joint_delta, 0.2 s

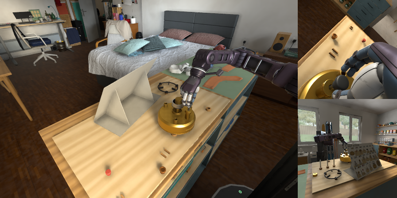R joints 113 99 -102 118 100 -66 -12, 376 -357 187, -2 1 -100, 86 50 -1, 32, tips 13 17 105, 19 62 106, 5 61 105, -9 35 52, -19 33 47. Torso joints 680. Base. Camera 692 93 573, -22 -79 -58, -96 28 -1

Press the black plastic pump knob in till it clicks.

R506502514509494492507499t500500500i500501500m500500500r500500501l500500501 B500500500
